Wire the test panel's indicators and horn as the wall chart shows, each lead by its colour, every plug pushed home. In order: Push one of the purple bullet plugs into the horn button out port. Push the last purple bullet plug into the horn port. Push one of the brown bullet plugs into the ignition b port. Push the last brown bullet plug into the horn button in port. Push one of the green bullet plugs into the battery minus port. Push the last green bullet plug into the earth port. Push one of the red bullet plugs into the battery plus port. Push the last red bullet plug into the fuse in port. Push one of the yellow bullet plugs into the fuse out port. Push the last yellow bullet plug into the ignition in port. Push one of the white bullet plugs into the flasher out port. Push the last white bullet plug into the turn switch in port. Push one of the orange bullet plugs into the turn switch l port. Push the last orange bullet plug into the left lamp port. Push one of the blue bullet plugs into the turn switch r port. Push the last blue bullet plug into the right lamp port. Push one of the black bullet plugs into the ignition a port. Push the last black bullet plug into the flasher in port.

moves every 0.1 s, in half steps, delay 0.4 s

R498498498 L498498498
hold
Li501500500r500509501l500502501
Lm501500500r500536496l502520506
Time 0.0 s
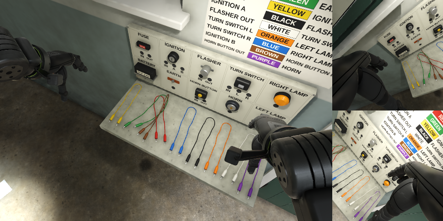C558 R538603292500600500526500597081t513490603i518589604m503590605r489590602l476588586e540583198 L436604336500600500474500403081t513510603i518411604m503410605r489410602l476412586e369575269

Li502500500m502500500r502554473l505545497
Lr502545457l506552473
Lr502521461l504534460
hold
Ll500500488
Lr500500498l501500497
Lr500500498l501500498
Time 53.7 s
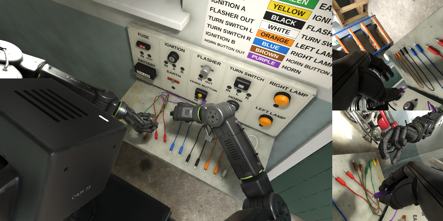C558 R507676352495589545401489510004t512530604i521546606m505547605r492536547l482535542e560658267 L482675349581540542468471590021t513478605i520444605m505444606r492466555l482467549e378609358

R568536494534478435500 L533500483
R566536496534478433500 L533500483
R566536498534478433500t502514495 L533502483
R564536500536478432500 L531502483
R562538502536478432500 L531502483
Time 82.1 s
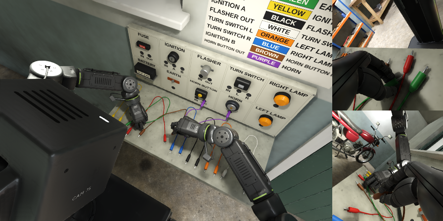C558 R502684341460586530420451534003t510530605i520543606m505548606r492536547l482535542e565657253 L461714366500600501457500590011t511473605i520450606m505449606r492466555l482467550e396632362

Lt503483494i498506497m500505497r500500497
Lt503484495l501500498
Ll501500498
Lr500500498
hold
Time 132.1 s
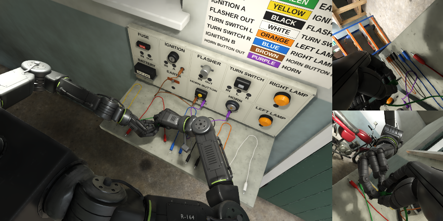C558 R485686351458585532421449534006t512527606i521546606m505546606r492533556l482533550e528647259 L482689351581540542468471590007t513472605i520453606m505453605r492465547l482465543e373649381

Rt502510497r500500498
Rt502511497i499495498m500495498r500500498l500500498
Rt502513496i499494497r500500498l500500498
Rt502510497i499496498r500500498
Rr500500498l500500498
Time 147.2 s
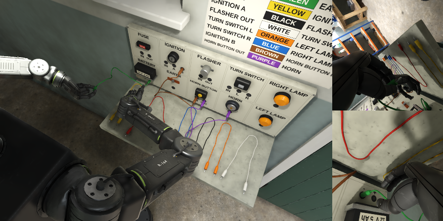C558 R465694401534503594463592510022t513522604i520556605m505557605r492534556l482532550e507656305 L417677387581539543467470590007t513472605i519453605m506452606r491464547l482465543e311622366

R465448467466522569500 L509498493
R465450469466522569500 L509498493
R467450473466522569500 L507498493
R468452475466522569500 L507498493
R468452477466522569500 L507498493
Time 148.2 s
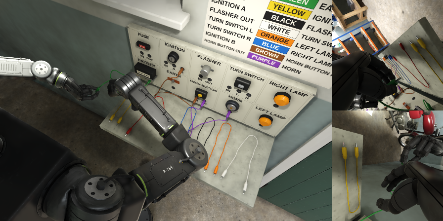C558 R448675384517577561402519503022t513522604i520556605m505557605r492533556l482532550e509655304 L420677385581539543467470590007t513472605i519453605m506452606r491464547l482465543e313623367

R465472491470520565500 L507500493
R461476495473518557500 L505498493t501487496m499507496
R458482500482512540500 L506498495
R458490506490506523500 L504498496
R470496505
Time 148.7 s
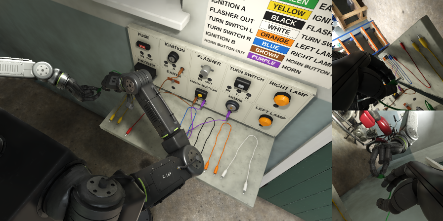C558 R441668380486590542405476519022t513522604i520556605m505557605r492533556l482532550e506660301 L422677384581539543467470590007t513472605i519453605m506452606r491464547l482465543e314624368

hold
hold
hold
hold
R496506500
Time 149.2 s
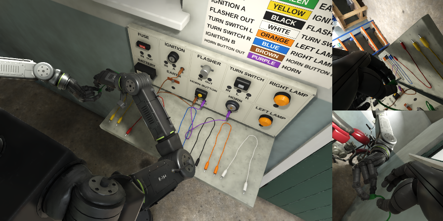C558 R432664380461587531419452533022t513522604i520556605m505557605r492533556l482532550e500665301 L423677384581539543467470590007t513472605i519453605m505453605r491464547l482465543e314624368

R492514503
R486524505500502500500
R485530507500502498500
R483534510
R483534510
R487528507
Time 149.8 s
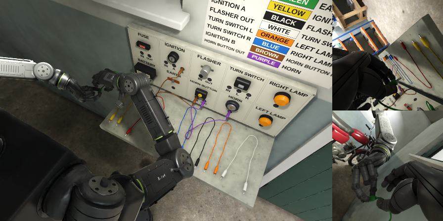C558 R430664381460587531419451533022t513522604i520556605m505557605r492533556l482532550e500665301 L423677384581539543467470590007t513472605i519453605m505453605r491464547l482465543e314624368

R490518505502500500500t500502500i500498500m500498500
R494510503t500504500i500496500m500496500
Rt500504500i500496500m500495500
R500502498t500504500i500496500m500495500
Rt500504500i500496500m500495500
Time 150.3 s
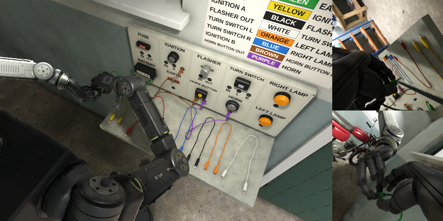C558 R427671383461587531419452534022t513522604i520556605m505557605r492533556l482532550e496667302 L423677384581539543467470590007t513472605i519453605m505453605r491464547l482465543e314624368

Rt500504500i500496500m500495500
Rt500504500i500495500m500495500
Rt500505500i500495500m500495500
Rt500504500i500495500m500495500
Rt500502500m500499500
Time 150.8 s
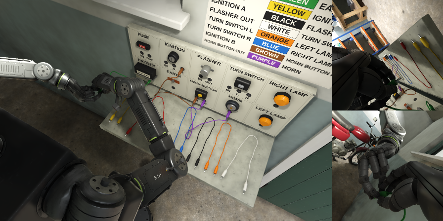C558 R426673384461587531419452534013t513526604i520552605m505551605r492533556l482532550e495668302 L423677384581539543467470590007t513472605i519453605m505453605r491464547l482465543e314624368

Rt501507498i499498499m500497498r500500499
Rt501512496i498496498m499495497r500500497l500501498
Rt501515494i498495497m499494496l501500498 Lt500493498i499504499m500503499
Rt501514495l501500498 Lt500499500i500499500m500500501
Rt501509497i499496498m500496498r500500498l501500498 Lt500501500m500499500
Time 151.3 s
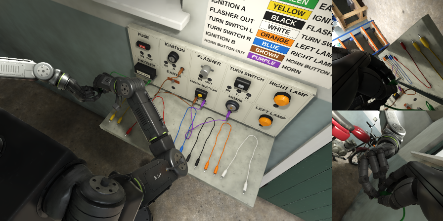C558 R426673384461587531419452534006t513528605i521546606m505546606r492533556l482532550e495668302 L423677384581539543467470590007t513472605i519453605m505453605r491464547l482465543e314624368

Rr500500498 Lt500501500i500498500m500498500
Rr500500498l500500498 Lt500502500i500498500m500497500
Rr500500498l500500498 Lt500502500i500497500m500497500
Lt500505499i500493500m500492500r500500501l500500501
Rr500500498l500501498 Lt500503499m500494500r500502505l500502504
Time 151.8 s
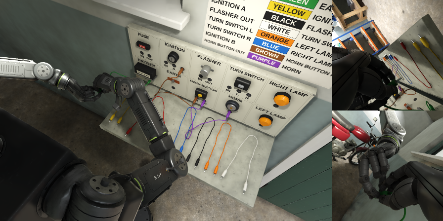C558 R426673384461587531419452534004t512529604i520546605m505546605r492533553l483533547e495668302 L423677384581539543467470590009t513474605i519452605m505452605r491464547l482465543e314624368

Lr500501504
Ll500501502
Rr500501499l500501499 Lt500499500r500500502l501500501
Ll501500501
L497496494
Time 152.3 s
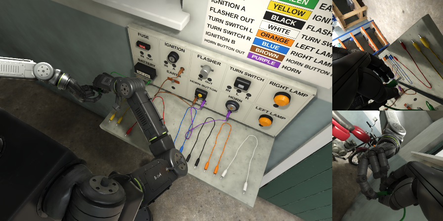C558 R426673384461587531419452534004t512529604i520546605m505546605r492533550l482533545e495668302 L423677384581539543467470590020t513478605i519445605m505445605r491465549l482466544e314624368

L491494491r500500502l500500501
Rr500501499 L483490488l500500501
L476486484r500500502l500500501
R511500491 L478486484l500500501
R532504481500500498500 L491492489l500500502
R561512466505496488500 L505496489
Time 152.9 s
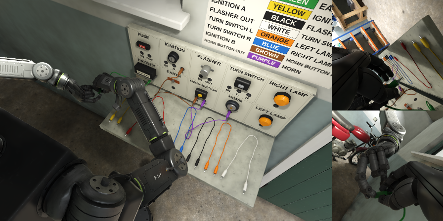C558 R426673384461587531419452534004t512529604i520546605m505546605r492534549l482535543e495668302 L422677383581539543467470590021t513477604i519444605m505444605r492466553l482467548e314624368

R586524456514490473500r499501499 L517500490
R596534453522486456500t501510497m500495497 L523500490
R591540458527482443500t501511496i499495498m500494497 L525500488
R577538465530480437500t501512496i499494498 L525500488e520502520
R568538472532478433500 L525502488e520504520
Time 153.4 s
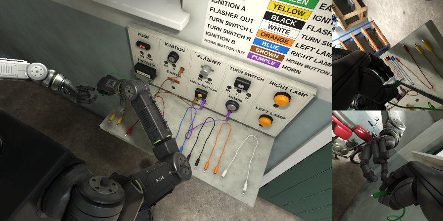C558 R432674381464588532417454532004t512529604i520546605m505546605r492535548l482535543e498668299 L419675381581539543467470590021t513477604i519444605m505444605r492466555l482467550e311622365

R562538476532478433500 L525500490
R560538478532478431500 L525502488
R559536483532478433500 L525500490
R557536485532478433500 L525500488
R555536489532478433500 L523500488
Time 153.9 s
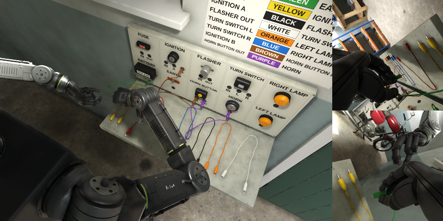C558 R451683374496587549402488514004t512529604i521546605m506546605r491536547l482535543e510663290 L425675379581539543467470590021t513477604i519444605m505444605r492466555l482467550e314623369

R553536491532480433500 L525500488500502500500
R552534495532480433500 L525502490
R550532497532480433500 L525502490
R548532500532478433500 L525502490
R545530504532478433500 L523500488
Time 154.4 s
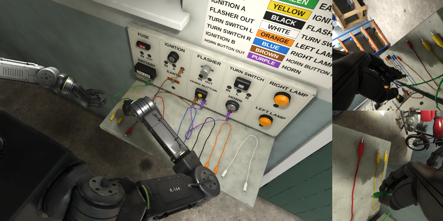C558 R464690372526567569406535500004t512530604i521546605m506546605r491536547l482535543e516660285 L430676377581539543467470590021t513477604i519444605m505444605r492466555l482467550e318625372

R545528508532478433500 L523500488
R543526512534480433500t502513496 L523500488
R550524524532480435500 L525502488
R562524541529482439500 L525502490
R572518564522486454500 L525500490
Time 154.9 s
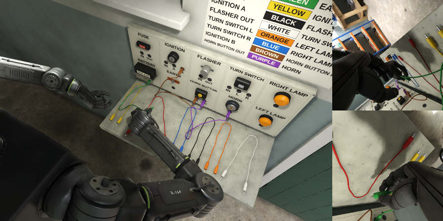C558 R474696373538536585430572500004t512530604i521546605m506546605r491536547l482535543e518660279 L435676376582539542468470590021t513477604i519444605m505444605r492466555l482467550e323626375

R574508584514492473500 L521500490
R564496587 L517500490e519502510
R549490572 L511500493
R530488547 L507500493
hold
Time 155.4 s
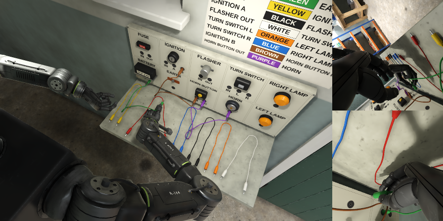C558 R487700382532498595470595512004t513530604i521546605m506546605r491536547l482535543e517661278 L440677374582539542468470590021t513477604i519444605m505444605r492466555l482467550e327628378

Rt501509497i498496499m499495498
hold
hold
hold
hold
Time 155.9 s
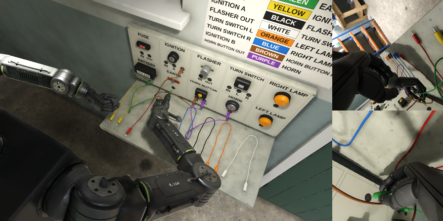C558 R495699394531495595472595514004t513530604i521546605m506546605r491536547l482535543e517658286 L442677373582539542468470590021t513477604i519444605m505444605r492466555l482467550e330628380

hold
R498498498
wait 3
R503498506496498502500
R507498511490498505500
R507496513
R505498510
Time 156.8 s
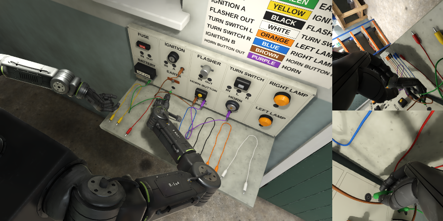C558 R495699394531496595472595514004t513530604i520547606m505546605r491536547l482535543e517658286 L442677373582539542468470590021t513477604i519444605m505444605r492466555l482467550e330629380

R505498508
R507498507
R507498509
R507498511
L502498498
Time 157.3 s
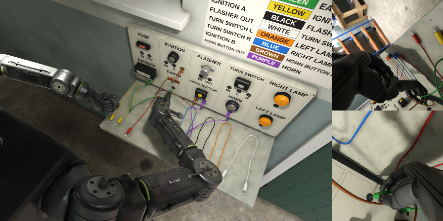C558 R496698396531500595470595510004t513530604i520547606m505546605r491536547l482535543e518655289 L442677373582539542468470590021t513477604i519444605m505444605r492466555l482467550e330629380

hold
Rt501511496i499494497m500494497
Rt501512496i499493497
Rt501513496m500493497
hold
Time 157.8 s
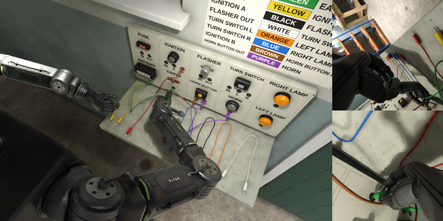C558 R497699398531500595470595509004t513530604i520547606m505546605r491536547l482535543e517655290 L442677373582539542468470590021t513477604i519444605m505444605r492466555l482467550e330629380

R502498504t502518494i498491497m499491496
R505498508t502519492
R507496511m500490495
R509496513t503519492i497490496
R509496513
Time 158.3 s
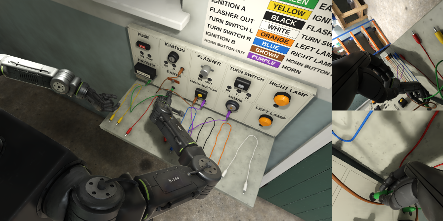C558 R497699398531500595470595509003t512530604i520546605m505546605r491536547l482535543e517655291 L443677373582539542468470590021t513477604i519444605m505444605r492466555l482467550e330629380

R511498515
R514498519
R516498521
R516498521
hold
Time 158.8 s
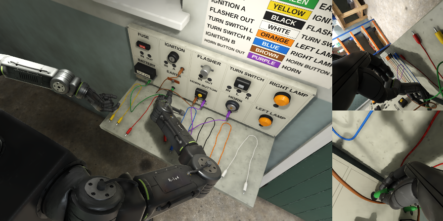C558 R497698399530501595470595509000t513533603i521548606m506543604r491536547l482535543e517654292 L442677372582539542468470590021t513477604i519444605m505444605r492466555l482467550e330629380

hold
hold
R509494515
R508492517
R508492519
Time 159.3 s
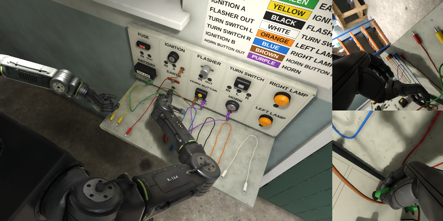C558 R498698400530501595470595509000t512533603i521548606m506540603r491536547l482535543e517654293 L442677372582539542468470590021t513477604i519444605m505444605r492466555l482467550e330629380

R510494519
R510494517
R507496515
hold
hold
hold
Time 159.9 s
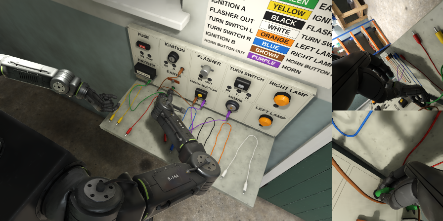C558 R498698402531501595470595509000t513533603i521549606m506540602r491536547l482535543e517653294 L443677372582539542468470590021t513477604i519444605m505444605r492466555l482467550e331629380

R502496504m499496498
R500496496t501510496i497492497m499500500r500500501l500500501
R498496496t500498500i499500499m500509502r500499503l500499503
R498496496t500490501i499507499m500515502r501498507l500499504
R495496494t500489501m500516502r500499505
R495496486t500490501i498505499m500514502r500499504 L500500496500498500500
